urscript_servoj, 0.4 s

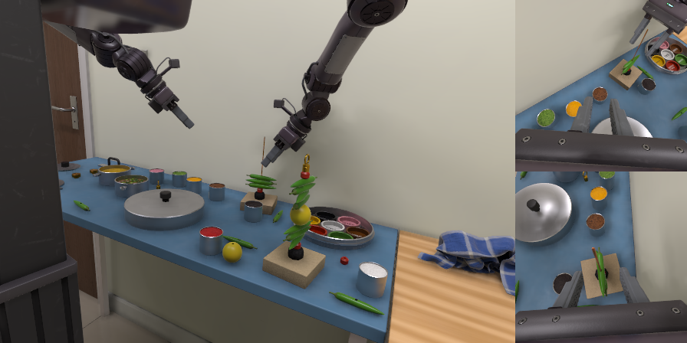R joints 74 23 -108 64 -43 27 32, 520 -28 975, -14 55 -82, 97 25 0, 54. L joints 7 82 -56 135 -2 -31 65, 387 182 1067, 60 -35 -72, -50 -87 0, 25. Torso joints 944. Base. Camera -233 -510 1188, 79 55 -27, 59 -81 7
servoj([1.2848, 0.3982, -1.8929, 1.1199, -0.7580, 0.4685, 0.5581]) # right
rq_move(131) # right
servoj([0.1177, 1.4391, -0.9772, 2.3572, -0.0383, -0.5446, 1.1274]) # left
rq_move(197) # left
set_torso([0.944])
set_base([0.000, 0.000, 0.0000])

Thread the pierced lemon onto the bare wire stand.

servoj([1.4048, 0.6689, -1.7924, 1.4782, -0.8287, 0.3575, 0.7629]) # right
servoj([0.1157, 1.4375, -0.9789, 2.3552, -0.0345, -0.5441, 1.1236]) # left
set_torso([0.945])
set_base([0.000, 0.000, -0.0001])
